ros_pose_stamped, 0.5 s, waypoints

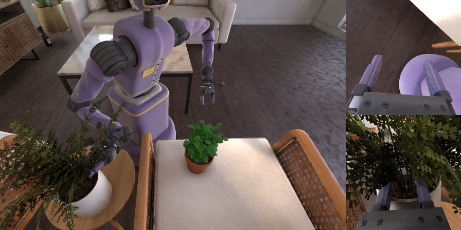R 271 -408 593, 30 -92 24, -95 -30 1, 34. L 298 254 432, 45 -39 -80, -35 -90 25, 68. Camera 589 -391 1048, -44 52 -73, 75 66 2
right_pose: {position: {x: 0.2707, y: -0.4081, z: 0.5932}, orientation: {x: 0.499, y: -0.359, z: 0.635, w: 0.468}}
right_gripper: {position: 0.0345}
left_pose: {position: {x: 0.2975, y: 0.2541, z: 0.4321}, orientation: {x: 0.939, y: -0.138, z: 0.265, w: 0.171}}
left_gripper: {position: 0.0680}

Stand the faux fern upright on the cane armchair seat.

right_pose: {position: {x: 0.3920, y: -0.3443, z: 0.7319}, orientation: {x: 0.540, y: -0.266, z: 0.694, w: 0.396}}
right_gripper: {position: 0.0000}
left_pose: {position: {x: 0.2980, y: 0.2540, z: 0.4318}, orientation: {x: 0.939, y: -0.138, z: 0.265, w: 0.172}}
